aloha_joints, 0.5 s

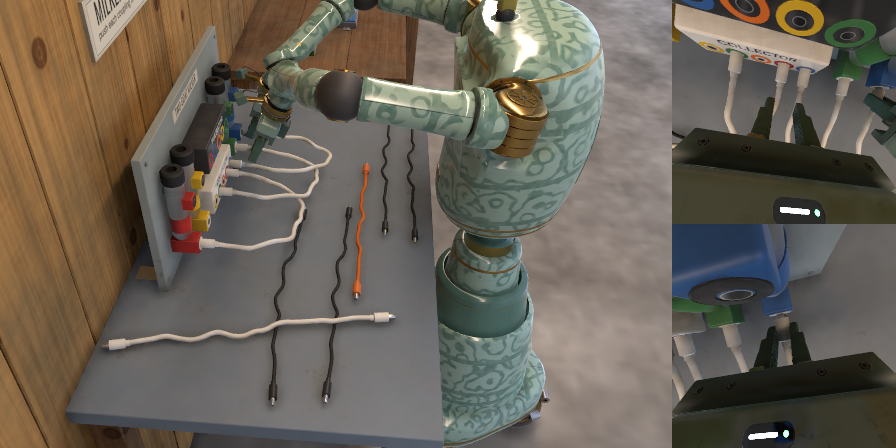R joints 102 25 -120 80 -120 59 -131, 627 -170 81, 42 0 -91, -1 -100 0, 17. L joints 107 6 -116 79 -120 70 -121, 585 6 130, 42 -1 -91, -2 -100 1, 27. Torso joints 349. Base. Camera 311 1288 983, 5 -77 -64, -100 -7 1
[1.859, 0.103, -2.030, 1.381, -2.093, 1.229, -2.110, 0.25, 1.779, 0.440, -2.098, 1.389, -2.087, 1.030, -2.292, 0.16, 0.349, 0.000, 0.000, 0.000]

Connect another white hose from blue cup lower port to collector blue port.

[1.849, 0.097, -2.028, 1.354, -2.083, 1.224, -2.130, 0.25, 1.737, 0.390, -2.075, 1.246, -2.044, 0.996, -2.368, 0.00, 0.349, -0.001, 0.000, -0.001]
